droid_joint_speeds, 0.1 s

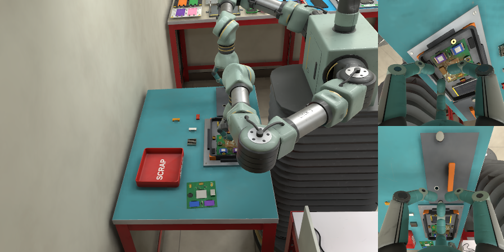R joints 108 34 -102 124 -107 96 88, 390 -122 95, 0 0 -100, -87 49 0, 17, tips 0 -16 133, 14 9 133, -14 9 132. L joints 88 44 -82 133 -127 118 50, 360 174 65, 0 0 -100, 100 0 0, 29, tips 0 22 133, 19 -11 132, -20 -11 133. Torso joints 254. Base. Camera 403 1055 825, 10 -78 -62, -99 -6 -9

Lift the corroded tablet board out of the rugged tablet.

[0.00, 0.00, 0.00, 0.00, 0.00, 0.00, 0.00, 0.88, 0.000, 0.000, 0.000, 0.000, 0.000, 0.000, 0.000, 0.000, 0.000, -0.01, -0.19, 0.03, 0.05, -0.01, 0.04, 0.21, 0.80, 0.000, 0.000, 0.000, 0.000, 0.000, 0.000, 0.000, 0.000, 0.000, 0.000, 0.000, 0.000, 0.00]
